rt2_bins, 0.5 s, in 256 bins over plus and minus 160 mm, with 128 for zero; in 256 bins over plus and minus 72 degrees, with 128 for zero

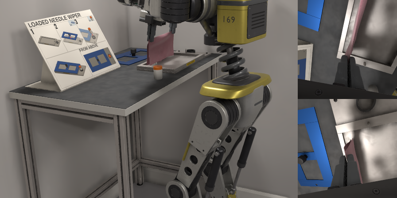R 507 -350 136, 17 3 -98, -97 -19 -18, 3. L 466 -137 135, 17 3 -98, -97 -19 -18, 3. Base. Camera -816 1357 485, 63 -72 -31, -76 -65 -4

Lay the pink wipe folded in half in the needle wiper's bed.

0 89 121 96 130 120 128 246 88 121 96 130 120 128 244 128 128 128
